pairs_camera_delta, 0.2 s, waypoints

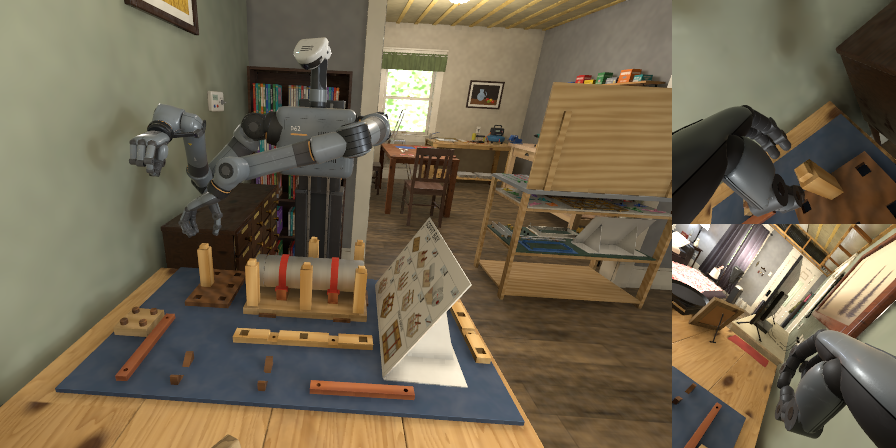R -470 -121 838, -4 100 -8, 4 -8 -100, 0, tips 16 40 107, 24 51 108, 6 44 69, -13 41 61. L -403 19 1012, -4 94 34, 100 5 -3, 46, tips 17 -15 123, 26 -78 125, 6 -78 124, -15 -78 121. Base. Camera 1322, 5 -94 -34

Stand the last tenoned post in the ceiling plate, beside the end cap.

R: position x=+1 y=+0 z=+0 thumb thumb_x=+0 thumb_y=+1 thumb_z=+0 index index_x=+0 index_y=-2 index_z=-1 middle middle_x=+0 middle_y=+0 middle_z=+0 ring ring_x=+0 ring_y=+0 ring_z=+0 | L: position x=-7 y=+30 z=+15 rotation rx=-0.2 ry=-0.2 rz=+0.3 grip=+1 thumb thumb_x=+0 thumb_y=+0 thumb_z=+0 index index_x=+0 index_y=+0 index_z=+0 ring ring_x=+0 ring_y=+0 ring_z=+0 | base forward=+0 left=+0 turn_left=+0.0
